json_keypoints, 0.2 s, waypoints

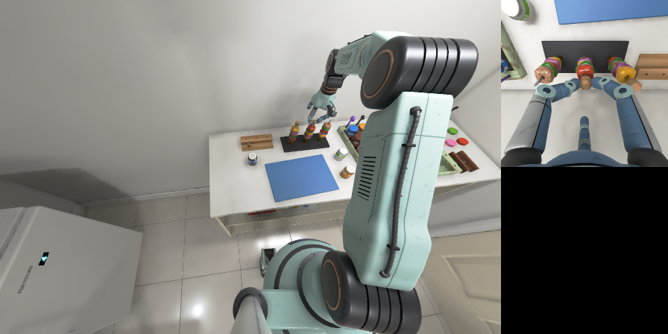R 604 -79 172, 1 0 -100, 37 93 0, 62, tips 0 -15 148, 16 11 149, -71 41 147. Base. Camera 35 211 731, 49 0 -87, 1 -100 0
{"arm": {"points": [602.9, -79.1, 291.6, 588.5, -117.0, 171.5, 618.9, -41.4, 171.6], "thumb": [0.0, -14.9, 147.8], "index": [16.1, 10.7, 149.3], "middle": [-71.1, 41.0, 146.7]}, "base": [0.0, 0.0, 0.000]}

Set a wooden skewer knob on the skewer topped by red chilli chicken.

{"arm": {"points": [607.8, -78.9, 291.7, 595.6, -110.4, 171.8, 620.6, -48.1, 171.7], "thumb": [0.0, -12.1, 146.9], "index": [12.6, 7.3, 148.2], "middle": [-71.4, 40.6, 146.4]}, "base": [-0.2, -0.3, 0.000]}
